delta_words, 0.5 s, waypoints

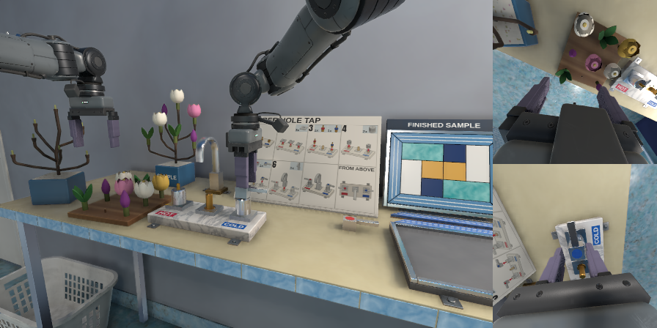R 0 157 590, 0 100 0, -37 0 -93, 42. L -412 79 696, 0 100 0, 100 0 -9, 94. Base. Camera 275, 0 20 98, 100 0 0

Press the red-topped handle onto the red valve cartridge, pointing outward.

R right 168 down 12 near 10 tipaway 0 open 6 L right 1
